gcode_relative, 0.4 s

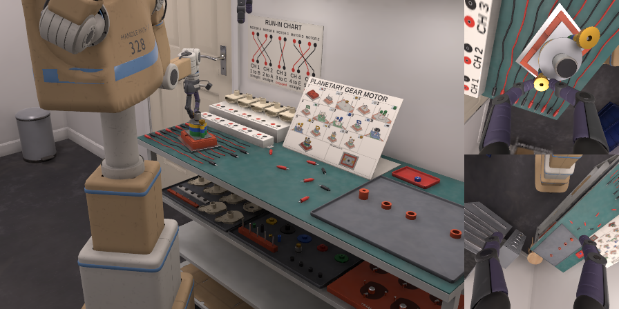R 385 -140 638, 0 0 -100, 0 100 0, 126, tips 0 -74 146, 0 74 147. L 75 640 117, 0 0 -100, -22 -98 0, 20, tips 0 18 145, 0 -18 146. Base. Camera 529 -1328 809, -14 91 -40, 99 14 -1

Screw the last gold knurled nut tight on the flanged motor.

T1 G91 G1 X-0.2 Y0.4 Z0.1
T2 G91 G1 X1.0 Y0.3 Z0.1 A-0.1 B0.1 C-44.8 S5.4
T2 M100 (index) 0.0 -1.1 0.7
